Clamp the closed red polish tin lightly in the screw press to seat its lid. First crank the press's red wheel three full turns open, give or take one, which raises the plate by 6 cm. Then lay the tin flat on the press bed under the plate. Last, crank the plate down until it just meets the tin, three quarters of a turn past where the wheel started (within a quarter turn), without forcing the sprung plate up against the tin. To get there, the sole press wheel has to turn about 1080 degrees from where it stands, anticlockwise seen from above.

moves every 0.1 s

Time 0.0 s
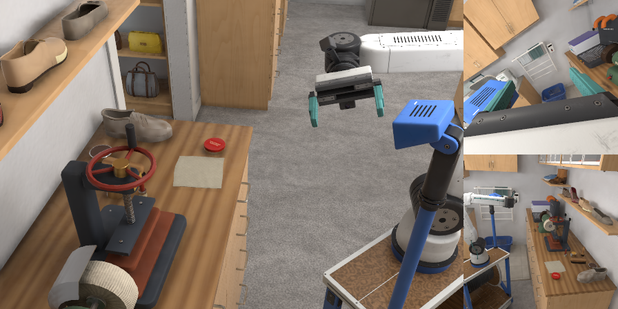C537 R550623440486507401405529515110

R500500500500500500460
R494502503501502500460
R485505507503504501460
R473508513506507501500
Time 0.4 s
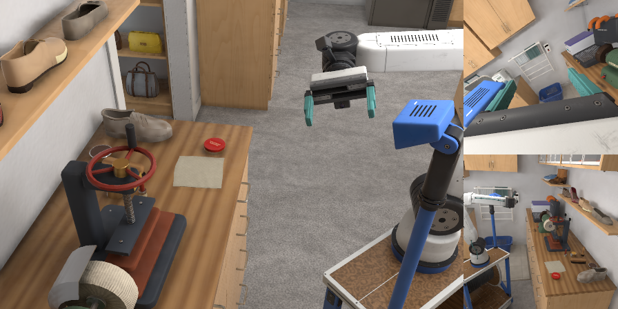C537 R546625442482510402406527520089

R462512518509511501460
R455514522511513501476
R451515524511514500500
R450515525511514500500
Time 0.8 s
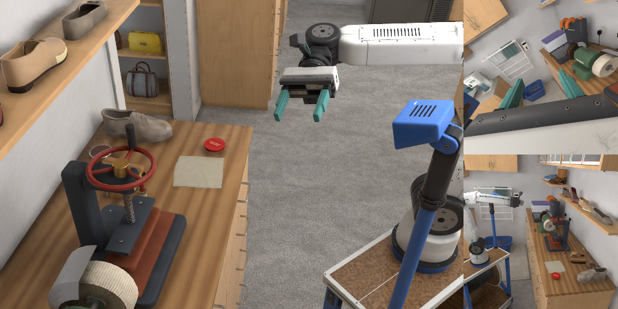C537 R526631451464525410412522542065

R451515525512514499500
R451516525511514498500
R451516525511514498500
R451515525511513498500
